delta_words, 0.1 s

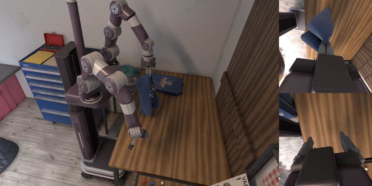R 28 919 702, 12 84 52, 97 0 -23, 90. L 87 685 1038, 10 99 0, 98 -10 -20, 7. Base. Camera 1865, 2 64 77, 100 -3 0

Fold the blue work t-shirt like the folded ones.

R left 6 up 2 near 2 ccw 2 L left 25 up 1 ccw 1 tipleft 4 close 1 B500500500
